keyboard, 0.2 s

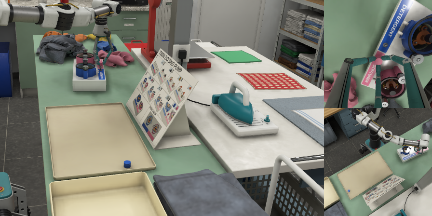R -278 663 2056, 0 100 0, -100 0 -9, 19, tips 0 -14 199, 15 9 199, -14 9 199. Base. Camera 752, 3 40 92, 100 -7 0

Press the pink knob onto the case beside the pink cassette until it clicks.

> f2 x15 thumb 0 3 -1 index -6 -2 -2 middle 5 -3 -2
